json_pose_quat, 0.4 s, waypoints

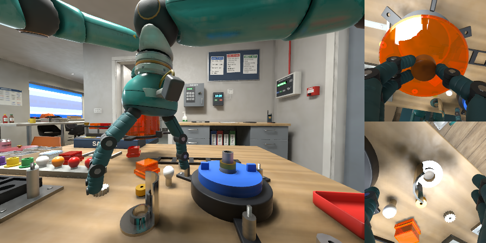R 356 141 82, -5 4 -100, -80 60 7, 126, tips 0 -73 145, 12 71 147, -12 73 147. L 609 332 226, 0 0 -100, 37 -93 0, 25, tips 0 21 145, 12 -20 146, -12 -22 146. Base. Camera 186 28 163, 95 31 -3, 31 -95 0
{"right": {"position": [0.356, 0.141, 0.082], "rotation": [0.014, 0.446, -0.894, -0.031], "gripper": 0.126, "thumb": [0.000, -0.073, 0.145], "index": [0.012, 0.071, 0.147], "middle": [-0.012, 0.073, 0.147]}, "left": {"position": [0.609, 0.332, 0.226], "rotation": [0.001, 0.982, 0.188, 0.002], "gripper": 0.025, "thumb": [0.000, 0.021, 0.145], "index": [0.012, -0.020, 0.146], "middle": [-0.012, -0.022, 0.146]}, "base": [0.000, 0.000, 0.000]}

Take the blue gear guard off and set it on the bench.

{"right": {"position": [0.378, 0.117, 0.101], "rotation": [0.011, 0.515, -0.857, -0.021], "thumb": [0.000, -0.075, 0.145], "index": [0.012, 0.074, 0.146], "middle": [-0.012, 0.073, 0.146]}, "left": {"position": [0.609, 0.331, 0.227], "rotation": [0.001, 0.982, 0.188, -0.002], "gripper": 0.011, "thumb": [0.000, 0.002, 0.138], "index": [0.012, -0.004, 0.140], "middle": [-0.012, -0.005, 0.140]}, "base": [-0.001, 0.000, 0.000]}
